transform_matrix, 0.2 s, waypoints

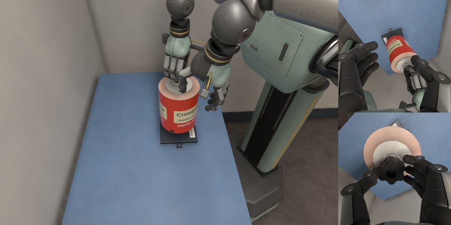R 403 -114 326, 0 0 -100, 82 57 0, 46, tips 0 -36 145, 23 24 146, 0 28 147, -23 25 146. L 450 72 397, 6 -27 -96, 66 -71 25, 63, tips 0 41 145, 23 -39 147, 0 -40 147, -23 -39 146. Base. Camera 720 439 818, -30 -60 -74, -89 46 -1
right matrix: -0.575 0.818 -0.004 0.403 0.818 0.575 -0.002 -0.114 0.001 -0.004 -1.000 0.326; gripper: 0.046; thumb: 0.000 -0.036 0.145; index: 0.023 0.024 0.146; middle: 0.000 0.028 0.147; ring: -0.023 0.025 0.146
left matrix: 0.748 0.660 0.064 0.450 0.650 -0.709 -0.274 0.072 -0.135 0.247 -0.960 0.397; gripper: 0.063; thumb: 0.000 0.041 0.145; index: 0.023 -0.039 0.147; middle: 0.000 -0.040 0.147; ring: -0.023 -0.039 0.146
base: 0.000 0.000 0.000

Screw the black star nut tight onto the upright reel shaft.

right matrix: -0.616 0.788 0.002 0.404 0.788 0.616 0.004 -0.094 0.002 0.004 -1.000 0.326; thumb: 0.000 -0.033 0.144; index: 0.023 0.030 0.146; middle: 0.000 0.033 0.147; ring: -0.023 0.031 0.146
left matrix: 0.748 0.660 0.064 0.451 0.649 -0.709 -0.275 0.073 -0.136 0.247 -0.959 0.397; middle: 0.000 -0.039 0.147
